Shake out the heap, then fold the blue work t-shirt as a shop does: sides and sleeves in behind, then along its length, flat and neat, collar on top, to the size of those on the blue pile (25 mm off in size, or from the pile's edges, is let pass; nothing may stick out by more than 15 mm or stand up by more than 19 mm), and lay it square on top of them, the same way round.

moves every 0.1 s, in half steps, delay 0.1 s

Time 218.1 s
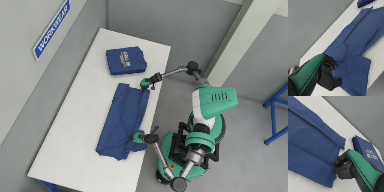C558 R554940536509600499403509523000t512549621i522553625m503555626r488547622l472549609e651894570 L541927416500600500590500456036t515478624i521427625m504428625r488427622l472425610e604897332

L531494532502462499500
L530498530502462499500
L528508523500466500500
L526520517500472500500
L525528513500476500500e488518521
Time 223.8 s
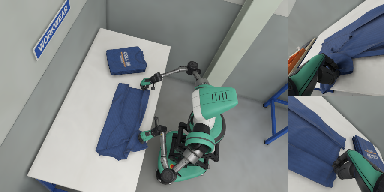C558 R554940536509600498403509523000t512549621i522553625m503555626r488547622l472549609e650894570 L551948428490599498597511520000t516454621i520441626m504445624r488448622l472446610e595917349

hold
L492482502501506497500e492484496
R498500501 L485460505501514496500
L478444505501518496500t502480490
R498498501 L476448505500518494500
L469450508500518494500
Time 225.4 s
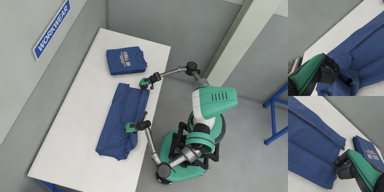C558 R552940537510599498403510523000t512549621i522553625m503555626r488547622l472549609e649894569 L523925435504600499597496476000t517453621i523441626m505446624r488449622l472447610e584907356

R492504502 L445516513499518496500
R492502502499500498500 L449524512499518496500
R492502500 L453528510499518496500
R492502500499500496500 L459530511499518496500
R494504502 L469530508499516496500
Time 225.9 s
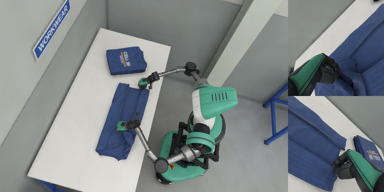C558 R550941537512599497404513523000t512549621i522553625m503555626r488547622l472549609e646895568 L511930438508600497592491461000t517453621i523441626m505446624r488449622l472447610e580906364

L482520503
L494508502500504500500
hold
hold
hold
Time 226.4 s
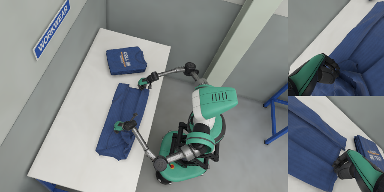C558 R550941537513599497404514523000t512549621i522553625m503555626r488547622l472549609e645895568 L507934439509599496589490455000t517453621i523441626m505446624r488449622l472447610e578907367

hold
R500500500
hold
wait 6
R494500500 L492502502500502500500
R488502502 L485506505497504499500
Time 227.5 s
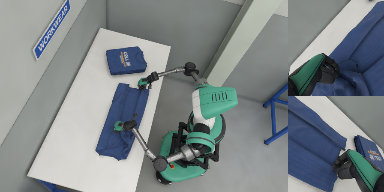C558 R550941537513599497404514523000t512549621i522553625m503555626r488547622l472549609e645895568 L507934439509599496589490455000t517453621i523441626m505446624r488449622l472447610e578907367

R484502503 L481508508497504499500
R483502505 L481508508499504498500
R485502505 L481510508499506498500
R485502505 L481510508499506498500
R485502505 L480510508499506498500
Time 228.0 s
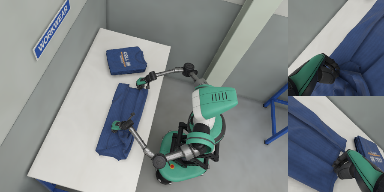C558 R546942538514599497404514523000t512549621i522553625m503555626r488547622l472549609e642896566 L503936441511599494587488452000t517453621i523441626m505446624r488449622l472447610e577906371

R485502505 L479508507
R484502503 L481508508499504498500
R486502502 L483508507497504499500
L489506505500504500500
R496500501
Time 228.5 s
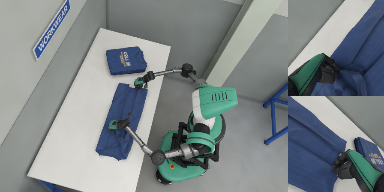C558 R542943539514599497404514523000t512549621i522553625m503555626r488547622l472549609e639897565 L498938442512599492585485449000t517453621i523441626m505446624r488449622l472447610e575905377

hold
hold
hold
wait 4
R494500502 L496502501
R489502504 L492504502
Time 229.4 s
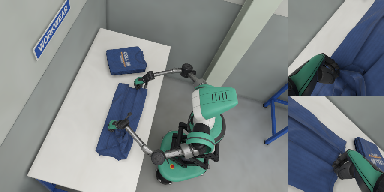C558 R541943539513599497404514523000t512549621i522553625m503555626r488547622l472549609e639897565 L498938443512599493584486448000t517453621i523441626m505446624r488449622l472447610e575905377

R484502503 L489506504
R482502503 L489506504
R482500503 L490506503
R484500503 L490508503
R485502505 L490508503
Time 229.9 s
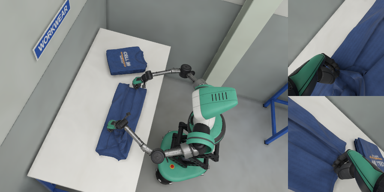C558 R538943540514599497404514523000t512549621i522553625m503555626r488547622l472549609e636898563 L495940443512599493584486448000t517453621i523441626m505446624r488449622l472447610e574905379

R485502505 L492506502
L494504502
R496500501
hold
hold
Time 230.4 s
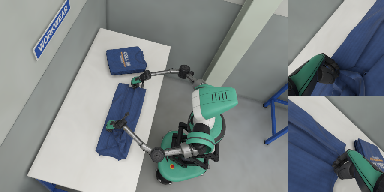C558 R535944541514599497404514523000t512549621i522553625m503555626r488547622l472549609e634898562 L493941444512599493584486448000t517453621i523441626m505446624r488449622l472447610e574905381

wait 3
R500498500t506517491i498485493m502491496r499501500l500501500 L500498500t501481491i497517493m500505498r500499500l500499500
R498498501t504503497i499497497m502500498r499510501l498507501 Lt500496497i498506497m500496500r499492501l499493500
Rt503481503i499511500m501511499r499520501l498519501 L498496501t498517502i499492499m499485501r500483501l499484501
R498498501t503471504i499517501m501515500r500521500l500525500 Lt499527503i500486499m500486500r500480500l500480500
R496498501t504469504i499518500m500514499r501514499l502519499 L496498501t499529503i500483500m500486500r501487499
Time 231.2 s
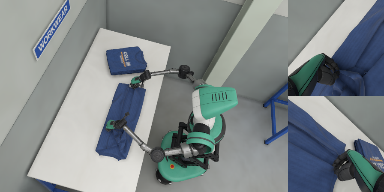C558 R534944541513599497404514523004t513541622i521558625m504562625r487561623l470561611e633898562 L493941444512599493584486448008t516460622i521438625m504437625r487437623l471436610e574905382

R494498502t501483501i500513500m500510500r501508499 L494498502t499516501i500490500m500491500r500492499l501492499
R494498500t500495500r500506500l501504499 L494498502t500505500i500497500m500494501r500496499l501496499
R494498500 L494498502
R496498501r500503500 L494500502
R494498502 L494498502l500499500
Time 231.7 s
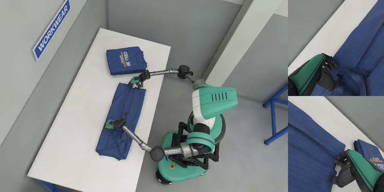C558 R533944541514599497404514523041t515519624i521575625m504574625r487574622l472577609e632898561 L492941444512599493584486448041t515481624i521425625m504426625r487426621l473424609e573904383

R494498502 L494500502
R494496502 L494496502
R494484502 L494486502
R492472500 L494472500
R490464501 L494464502
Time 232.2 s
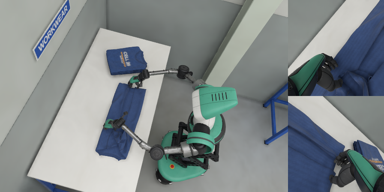C558 R531942542513599497404514523040t515519624i521575625m504574625r488575622l472577609e631898560 L490939445512599493584486448041t515481624i521425625m504425625r487426621l472423609e573903385

R492464502 L495464497e492476500
R497458503501500504500e497480505 L504464478501496504500
R501452502502500508500 L514460456502492508500
R504448501503500510500 L520460443503490510500
R506448498501500510500 L521458441505490509500
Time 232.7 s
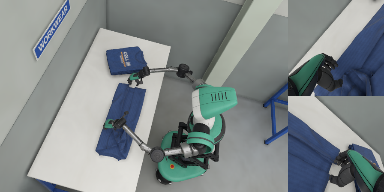C558 R530932543510599498403510523040t515519624i521575625m504574625r488575622l472577609e630894561 L491930440509599494587490451041t515481624i521425625m504425625r487426621l472423609e572900380

R505448503501500510500 L522460443504490507500
R505450503501500510500 L523462445504490507500
R505450503502500508500 L521462445504490507500
R504454501502500508500 L519464446504492507500
R503468501502500506500 L512474465
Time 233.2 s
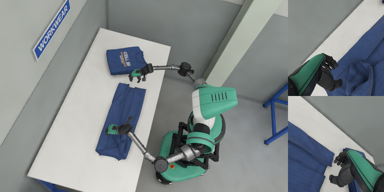C558 R531919543502600500403502523040t515519624i521575625m504574625r488575622l472577609e633891563 L496921426501600499591498459041t515481624i521425625m504425625r487426621l472423609e577901364

R502486499 L506490486501498502500
hold
hold
R500500500
L503500503500508500500t500495500i500504500m500505500r500504500l500505500
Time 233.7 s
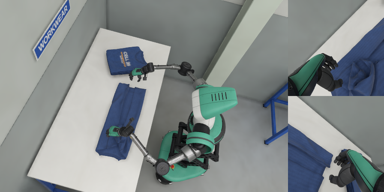C558 R531916543500600500403500523040t515519624i521575625m504574625r488575622l472577609e633890563 L497919423500600500592500460041t515481624i521425625m504425625r487426621l472423609e579901359

L507504510500524500500
L512508517500536500500i500504500r500504500
L512510519500542500500t500497500i500501500
L512508519500542500500t501489498i500505499m500503499
L512508519499542498500t500499500i500501500m500501500
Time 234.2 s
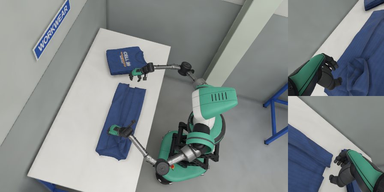C558 R531916543500600500403500523040t515519624i521575625m504574625r488575622l472577609e633890563 L499920426500600500579500439031t515476624i521430625m504430625r487430621l472428609e580902360

L512508519500542500500t500493499i500504500m500502500
L512508517500540500500t499505501i500498501m500499500
L512510517502540499500m500499500
L512510519501542497500i500498500
L512510519499542498500
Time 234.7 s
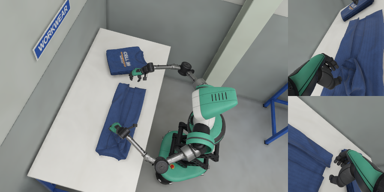C558 R531916543500600500403500523040t515519624i521575625m504574625r488575622l472577609e633890563 L502922431500600500552500415028t515474624i521431625m504431625r487430621l472428609e578902363

L510508520500542500500
L512510517500540500500
L512512517500540500500
L512520517500536500500
L513528515500530500500
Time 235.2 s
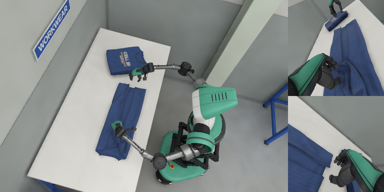C558 R531916543500600500403500523040t515519624i521575625m504574625r488575622l472577609e633890563 L505925435500600500519500402029t515475624i521431625m504431625r487430621l472428609e576902369

L512534513500522500500
L512536511500520500500
L509536510500516500500
L506532506
L503528501e503504497
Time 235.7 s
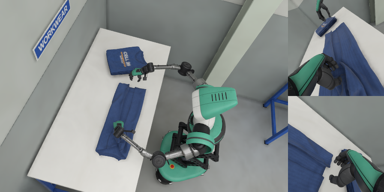C558 R531916543500600500403500523040t515519624i521575625m504574625r488575622l472577609e633890563 L507934438500600500501500400029t515475624i521431625m504431625r487430621l472428609e575905373

L502526499
L502522499
L502524499
L500522500
L500524500
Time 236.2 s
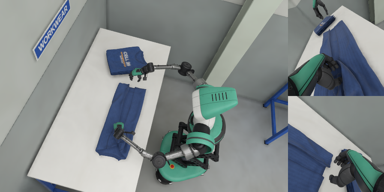C558 R531916543500600500403500523040t515519624i521575625m504574625r488575622l472577609e633890563 L507940438500600500501500400029t515475624i521431625m504431625r487430621l472428609e576906373

L500518500
hold
hold
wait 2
L502504499
L502506499t500498500i500502500m500502500r500502500l500503500
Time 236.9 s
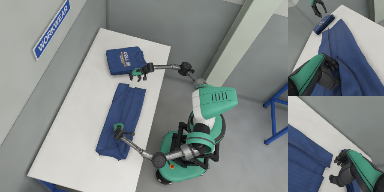C558 R531916543500600500403500523040t515519624i521575625m504574625r488575622l472577609e633890563 L507943438500600500501500400029t515475624i521431625m504431625r487430621l472428609e577908373

L501506497t501495499m500501500r500505500l500506500
Lt501485497i500507499m500504499r500505500
L499500496t502475492i500512497m500506498r500504500l500504500
L501498496t503473490i499514496m500508498r500503500
L501498496t502481492i499511496m500507498r500504500l500503500
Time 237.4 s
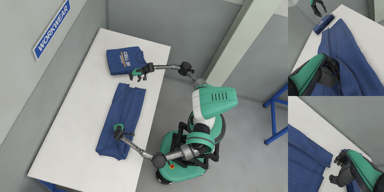C558 R531916543500600500403500523040t515519624i521575625m504574625r488575622l472577609e633890563 L507944438500600500501500400003t516456619i521441623m504436624r488436621l472434609e577908373

Li499509497m500506499r500504500l500504500
L501500496t502488495i500511496m500505499r500504500l500504500
Li500512496l500503500
L501500496t502488494i500513496m500504499r500503500l500503500
Lt502487494i499514496m500504499
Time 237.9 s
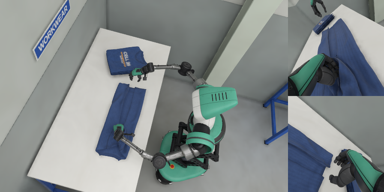C558 R531916543500600500403500523040t515519624i521575625m504574625r488575622l472577609e633890563 L507944437500600500501500400000t516452619i521439624m504442623r488441621l472439609e577908372

L501500496m500505499r500502500l500502500
Lt502486494i499515495r500502500l500502500
Lt502485492i500516494m501505498r500502500l500502500
L499498498t502484492m501506498r500502500l500502500
Lr500502500
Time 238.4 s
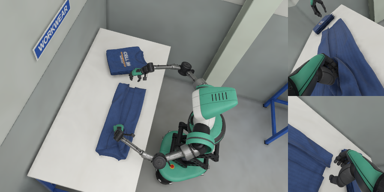C558 R531916543500600500403500523040t515519624i521575625m504574625r488575622l472577609e633890563 L507944436500600500501500400000t516452620i521440625m504443624r488444621l472443609e577908372

Lt502484492i499516494
Ll501501500
L500498500r500501500
L498490501t502483492i499517494
L496482499l500501500
L495476497m500507497r500501500
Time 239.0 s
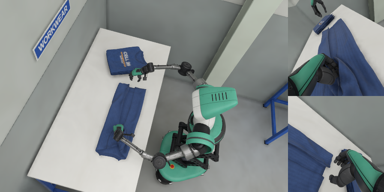C558 R531916543500600500403500523040t515519624i521575625m504574625r488575622l472577609e633890563 L507943436500600500501500400000t516452620i521441625m504444624r487447621l473444609e577908372

L494476495t502482491i499518493l500501500
L492478496m500508497r500501500l500501500
L492478496
L488478495500496500500r500501500l500501500
L485480492500492500500
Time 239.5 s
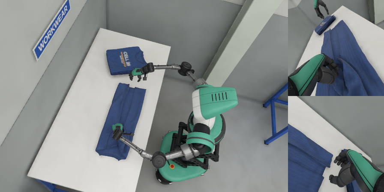C558 R531916543500600500403500523040t515519624i521575625m504574625r488575622l472577609e633890563 L505938435500600500501500400000t516452620i520441626m504444625r487448621l473446609e576905373

L482482491500490500500
L480482489500490500500
L481482491500490500500
L482484491500490500500
L488490495
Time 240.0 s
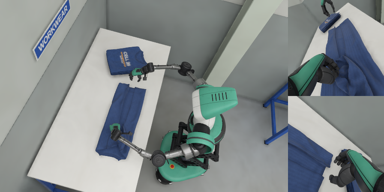C558 R531916543500600500403500523040t515519624i521575625m504574625r488575622l472577609e633890563 L501933433500600500509500400000t516452620i520441626m504444625r487448621l473446609e574902374

L495494497
hold
hold
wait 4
L491504499
L482506497
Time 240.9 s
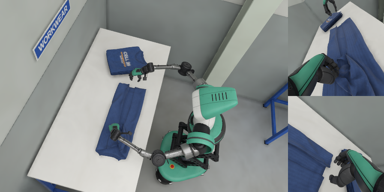C558 R531916543500600500403500523040t515519624i521575625m504574625r488575622l472577609e633890563 L500932433500600500511500401000t516452620i520441626m504444625r487448621l473446609e574901374

L477508499
L477506499
L477508499
L478508496
L480510498
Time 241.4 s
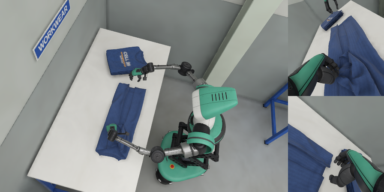C558 R531916543500600500403500523040t515519624i521575625m504574625r488575622l472577609e633890563 L494934432500600500511500401000t516452620i520441626m504444625r487448621l473446609e572898380

L483512499
L483514499
L485514498500500500500
L483514499
L487514500
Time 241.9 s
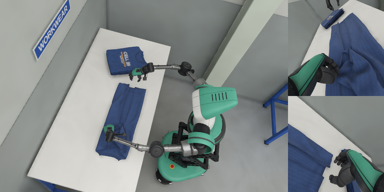C558 R531916543500600500403500523040t515519624i521575625m504574625r488575622l472577609e633890563 L490937432500600500511500401000t516452620i520441626m504444625r487448621l473446609e570894388

L494508500
L497504499
hold
hold
hold
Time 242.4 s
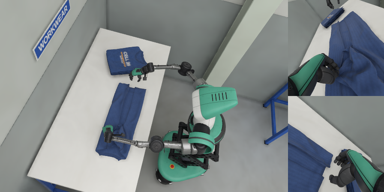C558 R531916543500600500403500523040t515519624i521575625m504574625r488575622l472577609e633890563 L488939432500600500511500401000t516452620i520441626m504444625r487448621l473446609e569889395

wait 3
L492502500504490501500
L485504500507480502500
L481506500509474501500
L481506500509474503500
L479506500511476503500
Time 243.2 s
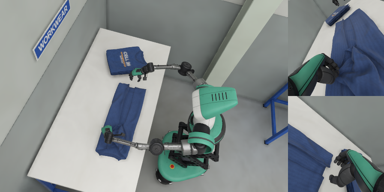C558 R531916543500600500403500523040t515519624i521575625m504574625r488575622l472577609e633890563 L486940432499600504522504402000t516452620i520441626m504444625r487448621l473446609e570893390

L481508500509478503500
L488504502507484502500
hold
hold
hold
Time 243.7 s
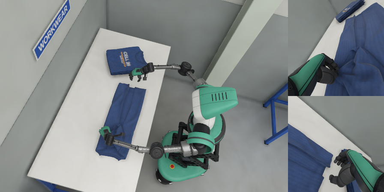C558 R531916543500600500403500523040t515519624i521575625m504574625r488575622l472577609e633890563 L482942432496599510537510408000t516452620i520441626m504444625r487448621l473446609e571898386

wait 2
L500504500
L500510500
L500512500
L502512499
Lt501492496i500511496m501502498r500495501l499495501
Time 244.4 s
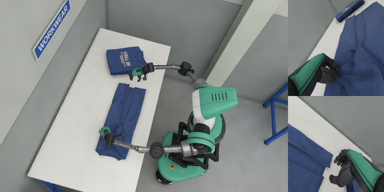C558 R531916543500600500403500523040t515519624i521575625m504574625r488575622l472577609e633890563 L482943433496599510536511407000t516452620i520441626m504444625r487448621l473446609e571898387

Lt500511502i500498499m500492500r500486501l499491501
Lt499524504i500489500m500485501r500482501l499485500
Lt499527504i500487500m500486501r500488499l501485499
Lt499520502m500491500r500492499
Li500496500l501494500
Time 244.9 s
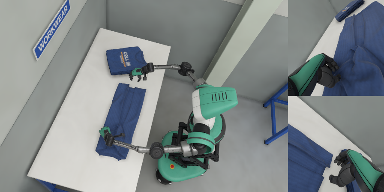C558 R531916543500600500403500523040t515519624i521575625m504574625r488575622l472577609e633890563 L482944433496599510536511407024t515471624i521432625m504431626r487432622l472432610e571899387

Lt500506500m500499500r500497500
hold
Lt500502500
hold
Li500501500r500501500l500501500
L500498500t500495500i500503500m500501500r500506500l500506500
L497484499t500490499i500505499m500503499
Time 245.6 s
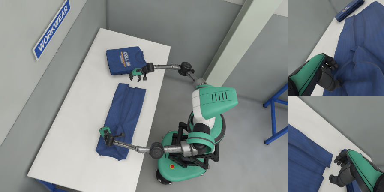C558 R531916543500600500403500523040t515519624i521575625m504574625r488575622l472577609e633890563 L482944433496599510536510407037t515480624i521428625m504428625r487428621l473426610e571899387

L497470499t501490499i500505499
L496460499t500494499i500504499m500503499r500503500l500503500
L497456497t500506501i500496501m500498501r500494500l500494500
L498448488m500497501
L503442476
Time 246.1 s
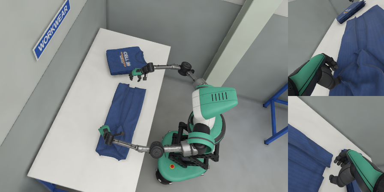C558 R531916543500600500403500523040t515519624i521575625m504574625r488575622l472577609e633890563 L481936432496599510536510407028t515474624i521431625m504430625r487431622l472429610e570896387

L505436469
L506438467
L508446460497500499500e503478468
L509458453
L509464447495500497500
